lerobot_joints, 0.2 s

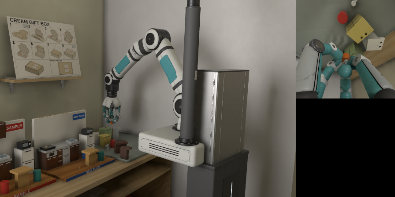R joints 4 30 97 -6 46 3, 645 -61 148, 11 -9 -99, 99 -6 12, 24, tips 0 -23 133, -13 4 121, 10 13 150, 12 -17 93, -15 -6 150. Torso joints 636. Base. Camera -687 1110 534, 66 -74 -14, -74 -67 3
{"j1.pos": 4.1, "j2.pos": 29.9, "j3.pos": 97.0, "j4.pos": -6.3, "j5.pos": 46.3, "j6.pos": 3.5, "grip.pos": 15, "thumb_x.pos": 0.0, "thumb_y.pos": -22.8, "thumb_z.pos": 132.9, "index_x.pos": -13.2, "index_y.pos": 4.3, "index_z.pos": 120.9, "middle_x.pos": 9.7, "middle_y.pos": 12.7, "middle_z.pos": 150.3, "ring_x.pos": 11.9, "ring_y.pos": -16.9, "ring_z.pos": 92.5, "little_x.pos": -15.0, "little_y.pos": -5.7, "little_z.pos": 150.5, "t1.pos": 636.3, "forward.pos": 0.0, "left.pos": 0.0, "turn_left.pos": 0.0}

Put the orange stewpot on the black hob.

{"j1.pos": -1.6, "j2.pos": 23.7, "j3.pos": 104.7, "j4.pos": -7.2, "j5.pos": 45.2, "j6.pos": 7.7, "grip.pos": 5, "thumb_x.pos": 0.0, "thumb_y.pos": -22.8, "thumb_z.pos": 133.0, "index_x.pos": -15.0, "index_y.pos": 5.0, "index_z.pos": 119.2, "middle_x.pos": 3.8, "middle_y.pos": 7.8, "middle_z.pos": 147.2, "ring_x.pos": 11.9, "ring_y.pos": -16.7, "ring_z.pos": 93.3, "little_x.pos": -8.3, "little_y.pos": -1.8, "little_z.pos": 147.3, "t1.pos": 636.3, "forward.pos": 0.1, "left.pos": 0.0, "turn_left.pos": 0.0}
